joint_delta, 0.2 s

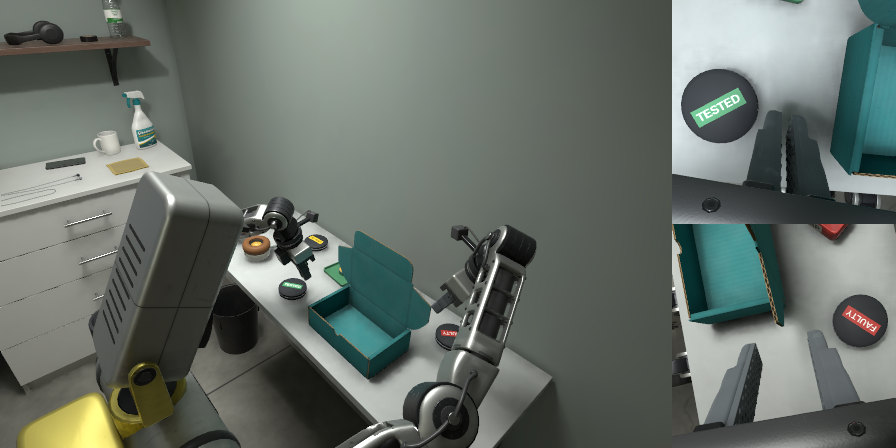R joints 100 18 -56 40 -86 109 -59, 577 -135 200, 0 47 -88, 100 -1 0, 36. L joints 88 49 -63 104 -99 103 46, 484 223 104, 30 -3 -95, -10 -99 0, 6. Torso joints 229. Base. Camera 0 -457 749, 56 65 -51, 76 -65 1

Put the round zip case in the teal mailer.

L495510500502496498507540 B500500500
